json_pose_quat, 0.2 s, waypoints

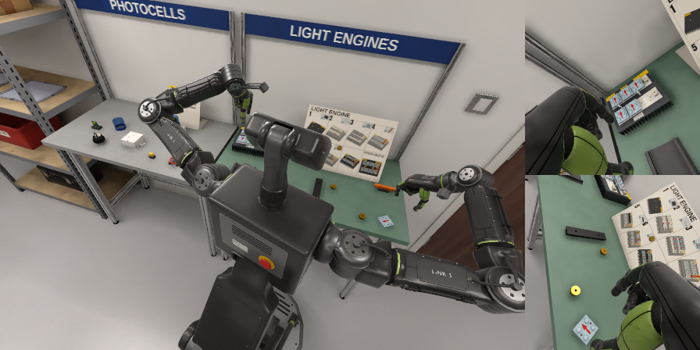R 432 -331 209, -1 0 -100, 42 91 0, 41, tips 15 9 125, 15 85 125, 6 44 74, -10 40 66, -22 39 60. L 380 331 334, -1 0 -100, -95 -32 1, 36, tips 15 -12 124, 15 -82 125, 6 -43 74, -10 -40 66, -22 -39 59. Base. Camera -341 -174 870, 62 35 -70, 54 -84 5
{"right": {"position": [0.432, -0.331, 0.209], "rotation": [0.003, -0.214, -0.977, 0.000], "gripper": 0.041, "thumb": [0.015, 0.009, 0.125], "index": [0.015, 0.085, 0.125], "middle": [0.006, 0.044, 0.074], "ring": [-0.010, 0.040, 0.066], "little": [-0.022, 0.039, 0.060]}, "left": {"position": [0.380, 0.331, 0.334], "rotation": [0.002, 0.812, -0.584, -0.001], "gripper": 0.036, "thumb": [0.015, -0.012, 0.124], "index": [0.015, -0.082, 0.125], "middle": [0.006, -0.043, 0.074], "ring": [-0.010, -0.040, 0.066], "little": [-0.022, -0.039, 0.059]}, "base": [0.000, 0.000, 0.000]}

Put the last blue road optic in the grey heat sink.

{"right": {"position": [0.458, -0.328, 0.151], "rotation": [0.002, 0.029, -1.000, 0.001], "thumb": [0.015, 0.008, 0.125], "middle": [0.006, 0.044, 0.075], "little": [-0.021, 0.039, 0.060]}, "left": {"position": [0.380, 0.331, 0.333], "rotation": [0.000, 0.811, -0.585, -0.008], "index": [0.015, -0.081, 0.125], "middle": [0.006, -0.044, 0.074], "little": [-0.021, -0.039, 0.060]}, "base": [0.000, 0.001, 0.001]}
